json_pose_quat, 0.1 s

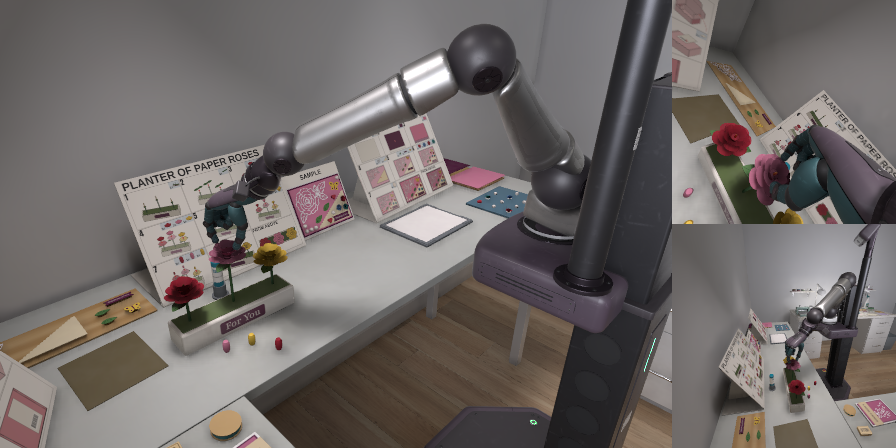R 494 501 199, 12 4 -99, 89 44 13, 19, tips 15 24 125, 15 72 126, 7 43 71, -9 40 64, -22 39 57. Base. Camera -281 906 645, 67 -60 -44, -68 -74 -2
{"arm": {"position": [0.494, 0.501, 0.199], "rotation": [0.041, 0.528, 0.847, 0.051], "gripper": 0.019, "thumb": [0.015, 0.024, 0.125], "index": [0.015, 0.072, 0.126], "middle": [0.007, 0.043, 0.071], "ring": [-0.009, 0.040, 0.064], "little": [-0.022, 0.039, 0.057]}, "base": [0.000, 0.000, 0.000]}

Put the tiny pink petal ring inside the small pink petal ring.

{"arm": {"gripper": 0.024, "thumb": [0.015, 0.020, 0.125], "index": [0.015, 0.075, 0.126], "middle": [0.007, 0.043, 0.072], "little": [-0.021, 0.039, 0.058]}}
